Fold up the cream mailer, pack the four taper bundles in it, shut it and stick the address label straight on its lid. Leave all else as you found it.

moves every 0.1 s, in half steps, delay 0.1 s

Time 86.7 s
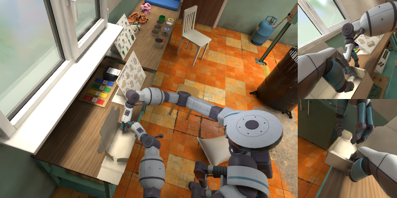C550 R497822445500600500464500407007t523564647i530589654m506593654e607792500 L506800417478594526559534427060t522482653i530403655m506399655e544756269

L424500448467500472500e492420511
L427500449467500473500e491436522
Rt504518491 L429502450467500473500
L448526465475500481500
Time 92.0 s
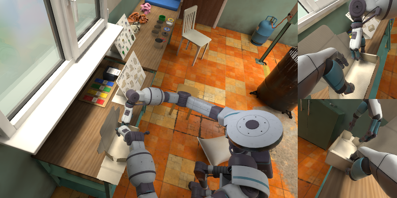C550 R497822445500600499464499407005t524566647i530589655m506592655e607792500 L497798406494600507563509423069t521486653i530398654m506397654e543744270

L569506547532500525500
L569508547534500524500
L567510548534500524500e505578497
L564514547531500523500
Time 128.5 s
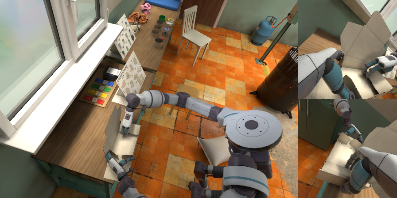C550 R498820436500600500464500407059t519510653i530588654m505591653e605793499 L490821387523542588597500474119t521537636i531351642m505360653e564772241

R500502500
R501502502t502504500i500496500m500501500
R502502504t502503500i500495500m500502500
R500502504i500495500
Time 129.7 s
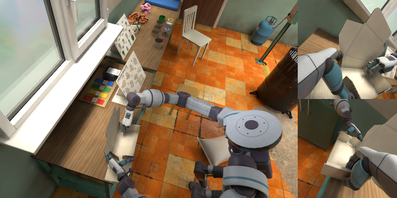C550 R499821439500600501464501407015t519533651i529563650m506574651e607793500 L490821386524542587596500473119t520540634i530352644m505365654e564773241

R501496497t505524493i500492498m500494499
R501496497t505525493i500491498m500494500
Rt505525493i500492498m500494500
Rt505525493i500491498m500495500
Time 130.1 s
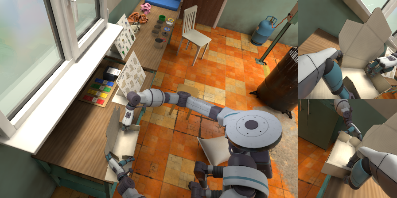C550 R499821440500600501464500407006t519537651i530559651m506566651e607793500 L490821387524542587596500473119t520540634i530352644m505365655e564774241

Rt505527491i499489496m500495499
Ri499489496
Rt505528491m501496499
R499502494
R500502496i499491496
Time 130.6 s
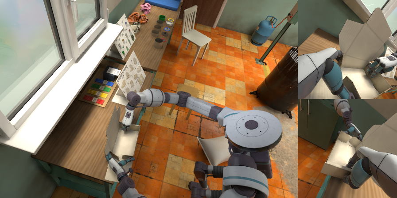C550 R499821440500600500464500407005t519536652i530558652m506564652e607793500 L490821387524542587596500473119t520540634i530353644m505365655e564773241

R501504497m500496498
R502506499
hold
R501508497
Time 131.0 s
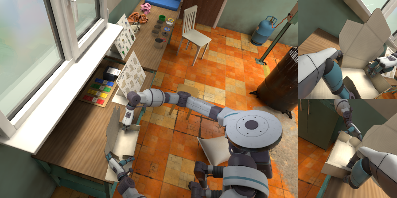C550 R499821440500600500464500407005t519537652i529559652m506564652e607793500 L490821387524542587596500473119t520540634i530353644m505365655e564773241

R500510496
R500512496
Rm500495497
R501514497
R501516497
hold
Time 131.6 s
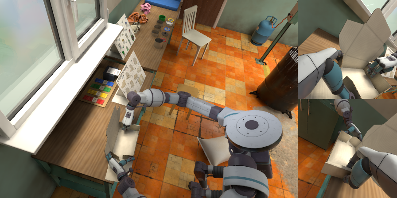C550 R499821440500600500464500407005t519537652i529559652m506564651e607793500 L490821387524542587596500473119t521540634i530353644m505365655e564773241

R499518498
R499520498
Ri500491496m501494497
R501522497
R501524497
R499526498i501488494m500496499
hold
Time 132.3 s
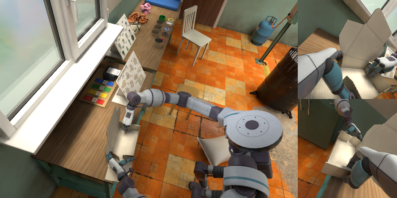C550 R499821440499600501464500407004t519537652i528559652m506564651e607793500 L490820387524542587596500473119t521539634i530353644m505365655e564773241

R501528497
hold
hold
Lt501497502i500501500m500502500
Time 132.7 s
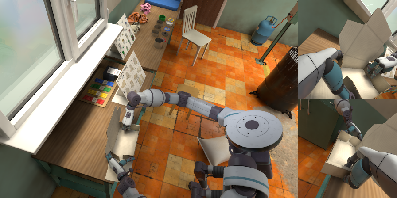C550 R499821441499600501464501407004t520537652i534558652m506564652e607794500 L490820387524542587596500473119t521540634i530353644m505364654e564773241

Lt499500500i500500501m500501500
Lt500500499i500499500m500499500
Lt500501499i500499499
Lt501501499m500498499
Lt501501499i500499499
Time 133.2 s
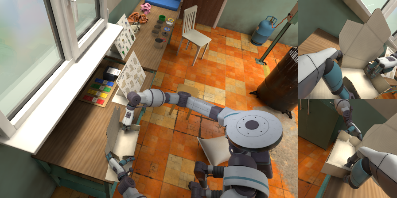C550 R499821441499600501464500407004t520537652i534558652m506564652e607794500 L490820387524542588596500474119t520542632i530351643m505363654e564773241

Lt501505496i501495495m500495496
Li500491490m501491492
Lt502504497i500490488m501485487
Lt501500500i500489486m501486487
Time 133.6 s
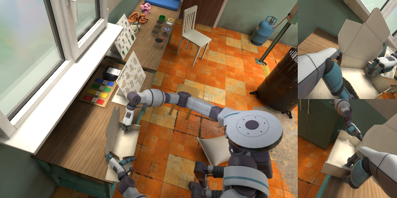C550 R499821441499600501464500407004t520537652i534558652m506564652e607794500 L490821388524542588596500474119t521545629i530343634m506353646e564773241

Li500495494m500486486
Li500499500
Li500503503
Li500503503
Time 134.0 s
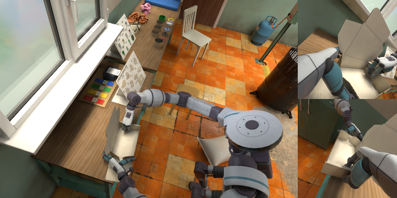C550 R499821440499600501464500407004t520537652i534558652m506564652e607794500 L490821387524542588596500474119t521545629i530339629m506340632e564773241

hold
hold
L493502490
L489500472
L484498452
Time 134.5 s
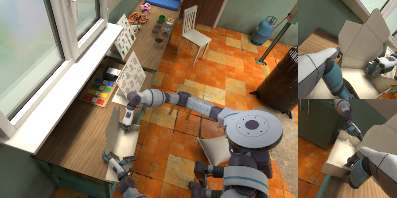C550 R499821441499600501464500407004t520537652i534558652m506564652e607794500 L489820385524542587596500474119t521545629i530340630m506339632e565774240

L484494443e532514469
L486492434
L487488426
L490492438
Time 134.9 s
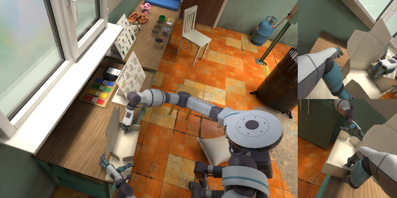C550 R499821440499600501464500407004t520537652i534558652m506564652e607794500 L487818372524542587597500474119t521545629i530340630m506339632e573776233

L493496468
hold
hold
hold
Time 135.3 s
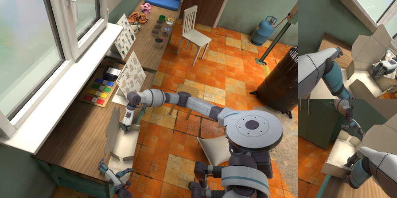C550 R499821440499600501464500407004t519537652i534558652m506564652e607794500 L487817368524542587596500474119t521545629i530340630m506339632e575777231

hold
L496504502
L496506502
L496506500
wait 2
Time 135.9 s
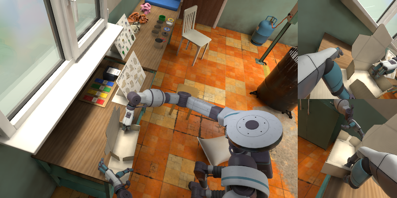C550 R499821440499600501464500407004t519537652i534558652m506564652e607794500 L487818368524542587596500474119t521545629i530340630m506339632e575777231

hold
Lt500499501i500501502
Lt500493507i500507509m500504504
Lt502485514i500515515m500508509
Lt501476518i500522517m500519516
Lt498476515i500522514m500522516
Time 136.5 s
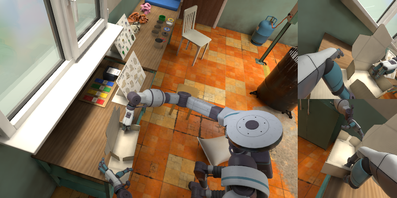C550 R499821440499600501464500407004t520537652i534558652m506564652e607794500 L487818368524542587596500474119t522535640i530350642m506345638e575777231

Lt500484509m500515511
Li500509504m500513507
Lt501497501
Lm500505502
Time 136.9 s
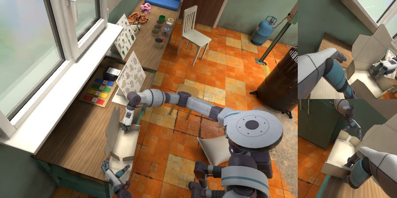C550 R499821440499600501464500407004t520537652i534558652m506564652e607794500 L487818368524542587596500474119t522515652i530369653m506367653e575777231

L512484497495500507500t499496501i500503501m500505500
L536448487486502518500t499494501i500507501m500507500e518442467
L553420486480504527500t500491501i500509501m500510500e528426456
L556420493476506529500t500490500i500510500m500510500e525434464
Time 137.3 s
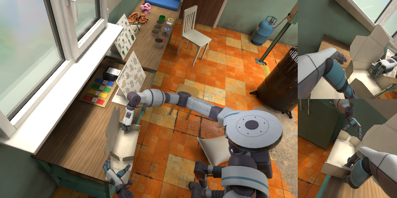C550 R499821440499600501464501407004t520537652i534558652m506564652e607793500 L491811366521549585596506473113t521509653i530376655m506375654e578768226

L551438509478506528500t500490500i500510500m500511500e514446478
L540458532479506526500t500490500i500510500m500511500e496470497
L533476551481504525500t500489500i500510500m500511500e485504514
L531480565481504525500t500494500i500510500m500510500e474524525
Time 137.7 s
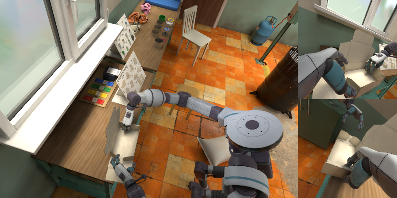C550 R499821440499600501464500407004t519537652i534558652m506564652e607793500 L501800369513565575592520468086t522496653i530389655m506389654e579762224

L535480570480504527500t500495500i500504500m500505500
L538476575477506531500t500496500i500504500m500504500
L540480579477506531500t500495500i500502500
L537488582477504531500i500503500
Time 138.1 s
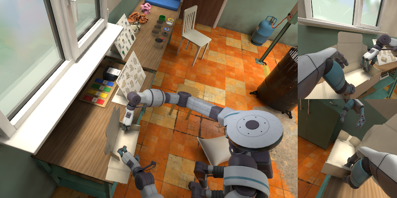C550 R499821440499600501464500407004t519537652i534558652m506564652e607793500 L508795383501577564586532461072t522489653i530397655m506397654e571767232

L538502588477504531500t499500500i501500500e441524570
L539510592477506531500t500499500
L540512594477506531500
L540512594477504531500
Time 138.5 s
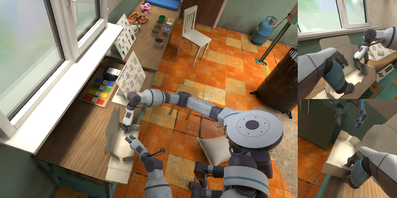C550 R499821440499600501464501407004t519537652i534558652m506564652e607793500 L515796400485585551576543451069t521487653i530398655m506398654e558773248

L539512595475504532500i499500500e439520609
L536516594478504528500e444514611
L531520589481504525500e452514609
L520536584488502517500e466526600
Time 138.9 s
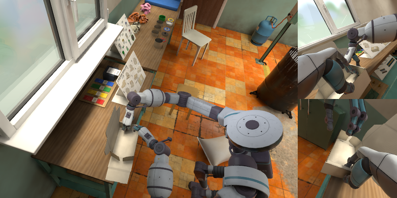C550 R499821440499600501464500407004t519537652i534558652m506564652e607793500 L522798419469587538565549442068t521486653i530397655m506398654e547777270

L505546580e478534588
L494552563
L491548537
L492532515
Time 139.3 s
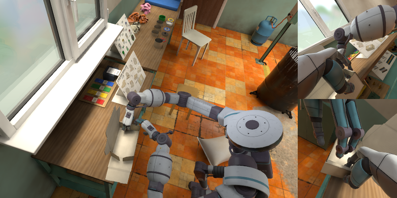C550 R499821440499600501464500407004t520537652i534558652m506565652e607793500 L523807433464587535562550440068t521486653i530397655m506398654e544783284

L494516505
hold
hold
L497508504
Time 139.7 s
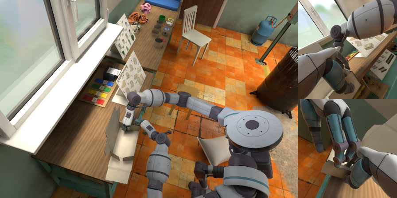C550 R499821440499600501464500407004t519537652i534558652m506565652e607793500 L523809434464587535562550440068t521486653i530397655m506398654e544785284

L498514505
L498518505
L497516504
L496514502
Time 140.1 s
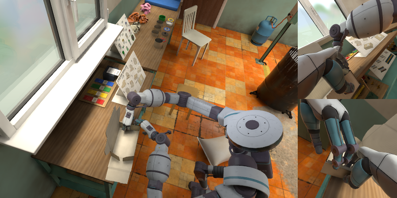C550 R499821440499600501464500407004t519537652i534558652m506564652e607793500 L523811435464587535562550440068t521486653i530397655m506398654e545787285

L496512502
L498512501
L498514501
L496518500e499498498
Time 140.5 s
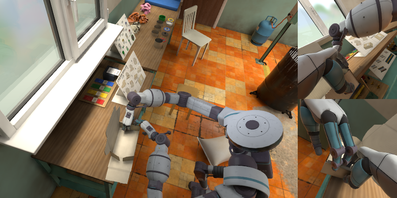C550 R499821440499600501464500407004t519537652i534558652m506564652e607793500 L523812435464586535562551440069t521486653i530397655m506397654e545788285

L496520500m500501501
L495522503
L495524503m500502501
L495526503m500503502
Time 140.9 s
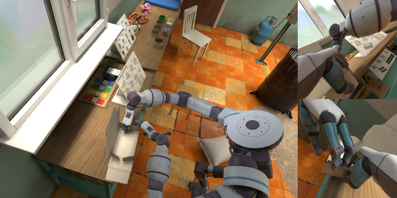C550 R499821440499600501464500407004t519537652i534558652m506565652e607793500 L523813435462585536561552440069t521486653i530397655m506396654e545788284

L495528503
L493530503m500504502
L493532503m500505502
Lm500506502
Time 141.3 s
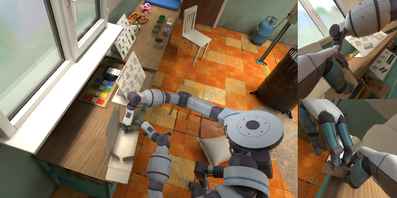C550 R499821441499600501464500407004t519537652i534558652m506565652e607794500 L523813435461585537560553441070t521486653i530397655m506395654e546789284

hold
Lm500507502
Lm500508502
Rt505524493i495491496m500496498 Lm500509502
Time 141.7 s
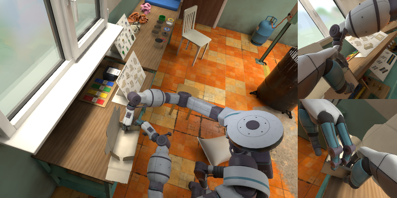C550 R499821441499600501464500407004t519537652i534558652m506565652e607794500 L523813435461584537560554441070t521486653i530397655m506395654e546789284

R499524498t504519495i495494497m500498499 L490532503
R499522498t504515497i496495498m500499500 Lm500509501
R498520496t504512498i499496498m500499500 Lm500509501
R496516497t505510498m500499500 Lm500510501
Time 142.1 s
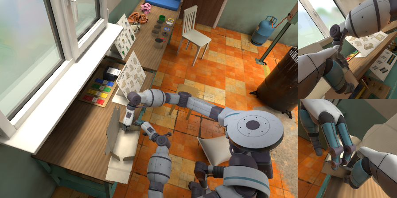C550 R500821440499600501464501407006t518537652i529560653m506566653e608794500 L523813435461584537560554441069t521486653i530397655m506396655e546789284

Rt505509498i500497499 L493532503
Ri500498499m500500499 L493534503
Rt504508499 Lm500510500
Ri500498499 L493536503
Rt504507499i500499500m500500501
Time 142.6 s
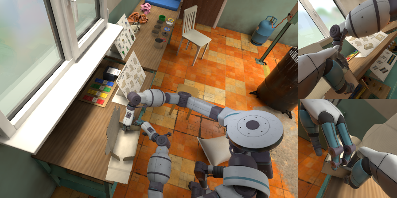C550 R500822440499600501464500407007t518537652i530560652m506567652e607794500 L523813435460584537560555441069t521486653i530397655m505396655e546790284

L493536503m501511501
hold
hold
Lm500512501
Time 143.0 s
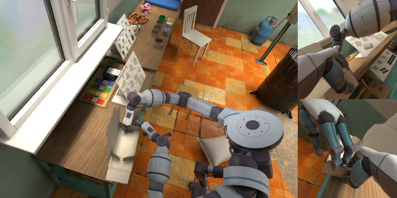C550 R500822440499600501464500407007t519536652i530561653m506567654e608794500 L523813435460584537560555441069t521486653i530397655m506396654e546790284

hold
hold
L493536503
Rt503507498 L493538503m501512500
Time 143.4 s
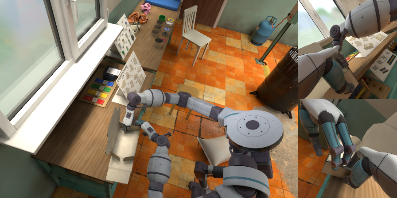C550 R500822440499600501464500407007t519536652i530561653m506567654e608794500 L523813435460584538560555441069t521486653i530397655m506396655e546790284

hold
Rm500499499 L493540503
Rt502507499 Lm500513500
L495542503
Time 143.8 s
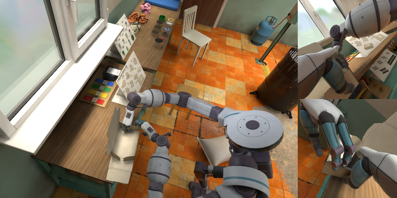C550 R500822440499600501464500407007t519536652i530561653m506567653e608794500 L523814435460583538559555441069t521486653i530397655m506396654e546790284

hold
hold
L493534503
L493526503m501514500
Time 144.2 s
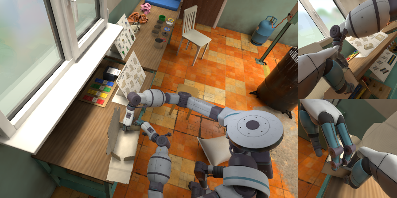C550 R500822440499600501464500407007t518536652i530561653m506567653e608794500 L523814435460583538559555441069t521486653i530397655m506396654e546791284

L494518501m501514500
L494512501m501514500
Rt502506499 L496502502e489476505
L498494501
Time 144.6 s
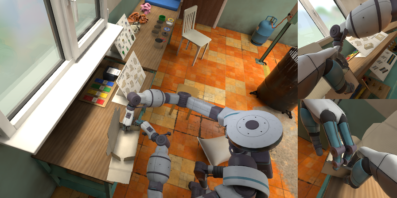C550 R500822440500600500464500407007t519537652i530561653m506567653e608794500 L522813435462585536561553441067t521486653i530397655m506400655e545788284

L498488501m500510499
Rt502508499i500498500m500497500 L500484500m500505499
Ri500497500 L500486500m500499499
Ri500496499 Lm500491500
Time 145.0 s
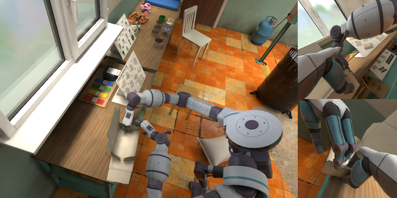C550 R499822440500600500464500407007t519537653i530561654m505566654e608794500 L523810435464586535562550440063t522486653i530397655m506409654e544785285

Rt501508498 Lm499490500
Lm499492500
Rt501509498i499498499
Lm500498500
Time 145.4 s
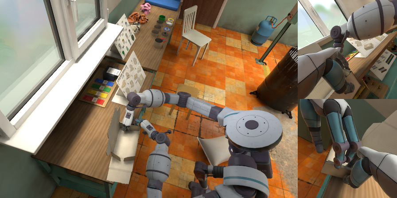C550 R499822440500600500464500407007t519536653i530560654m505566654e608794500 L523809435464587535562550440068t522486653i530397655m505398654e544785285

L500500500
Lt500501500
hold
hold
Rt502516496i500492497m501496498 L506476475t500503500i500497500m500497500
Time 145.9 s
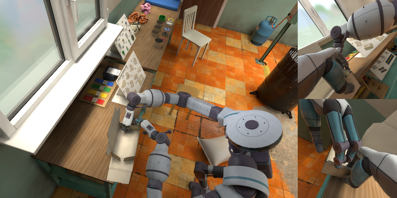C550 R499822440500600500464500407007t519536653i529560654m505566654e608794500 L523809435464587535562550440069t522486653i530397655m506398654e544785285

Rt503526492i499486493m501493496 L512452450t500507500i500494500m500493500e502462453
Rt503529490i499484492m501492495 L509440431501500497500t500510500i500491500m500490500
Rt503530490i500482492m501490496 L502452426501498493500t500510500i500491500m500491500
R500504500t504529490 L485472414502496486500t500506500e527464412
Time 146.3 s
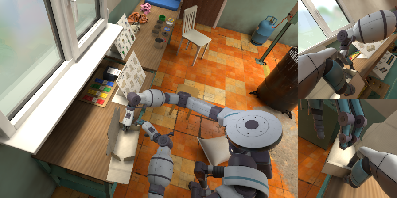C550 R499822440500600500464500407004t518538652i529560653m506566653e608794500 L525799423466587536563549441088t521496653i530388655m505388654e546778273

R498502501499502498500m500490496 L470488404504494480500e538464398
R491502504499512498500 L459496395505492478500e547466393
R484502508500522500500 L459496395504492476500e551468398
R486502507500518500500t504526492i500485493 L460496397506492475500e555464403
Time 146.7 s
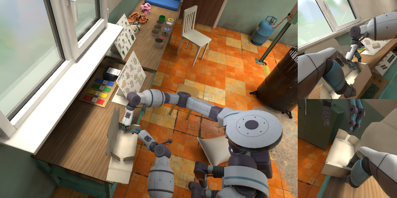C550 R498822441500600500457500410005t517538652i529559654m506566654e608794500 L519797402476590537573541446093t521499653i530386655m505386654e555771253

Rt505529490i500483492 L460496397506492475500e559462405
Rt504523493i501486494m501492496 L459496395505490478500e561466413
Ri502485493 L461498395505490478500e561462420
Rt504527491m501491495 L463500396508492476500
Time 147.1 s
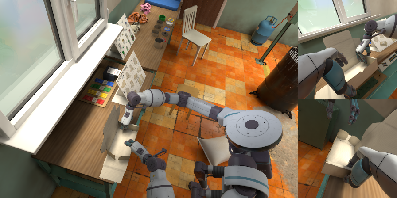C550 R497822441500600500454500411005t518537653i531559654m506566654e608794501 L512797381489591540582531452093t521499653i530386655m505386654e567764235

Rt503530490i498484492m501490495 L465504395510492475500
Ri499483492 L466508392514490473500
Rt503523493i500486494m500492496 L468516391518488472500
Rt503520494i499489495m500493496 L470520390519486471500
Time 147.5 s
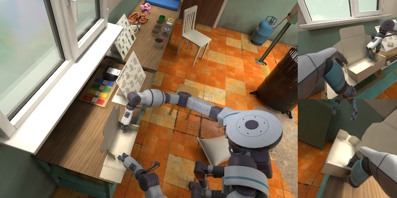C550 R497822441500600500454500411004t518538653i531559654m506566654e608794501 L506798360502587549590520461093t521499653i530386655m505386654e583759221

Rt503523493i498487494m500492496 L472520391520486473500
Rt503526492i499484493m501491496 L473518393520488473500
Rt504529490i500482491m501490495 L474516399519488475500
Ri499483492 L484512434512492483500
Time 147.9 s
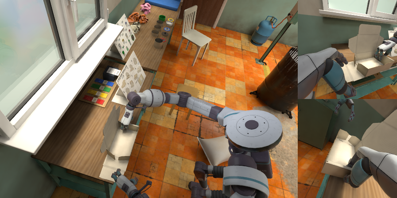C550 R497822441500600500454500411004t518538653i531559654m507566654e608794501 L502801338512578561596507472093t521499653i530386655m505386654e596755212

L494506474
Rt503526491i499484493
Rt503520494i500488494m500493496 L499500503
Rt502516496i499490496m500494497
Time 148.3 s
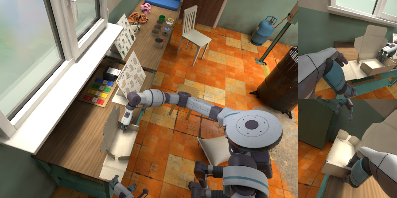C550 R497822441500600500454500411004t518538653i531559654m507566654e608794501 L501802335514576563596505473093t521499653i530386655m505386654e598755211

R502502499502498499500t500506499i499497499m500498499
R503502496t499500500i499500500m501500500
R502504495502496499500i500501500m500501500
R502504495502496499500t500500499
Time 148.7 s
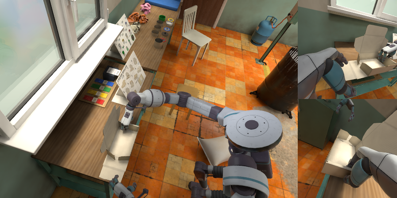C550 R497822441500600501455501410007t517535653i529560654m507566654e608794500 L501802335514576563596505473093t521499653i530386655m505386654e598755211

R501502493502496499500i500504501m500502500
R501502493502496499500t501499499i500505500m500503500
R502502495502496499500t503497500i500511499m500509500
R502502495502496499500t504493500i500521499m499512500
